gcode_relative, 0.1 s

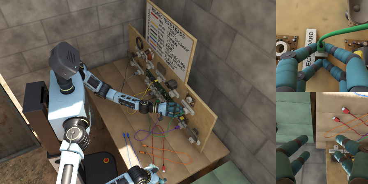R 409 -385 206, 54 20 -82, -34 94 0, 50, tips 19 -33 131, 19 33 131, -19 33 131, -19 -33 131. L 647 -44 233, 93 -38 3, 2 -3 -100, 6, tips 19 9 129, 19 -13 131, -19 -3 130, -19 6 130. Base. Camera 218 -777 1318, 15 65 -75, 97 -22 0

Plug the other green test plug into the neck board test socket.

T1 G91 G1 X0.0 Y0.0 Z0.0 A0.0 B0.0 C0.0 S50.5
T2 G91 G1 X0.5 Y-0.2 Z-0.4 A0.0 B0.0 C0.0 S0.0
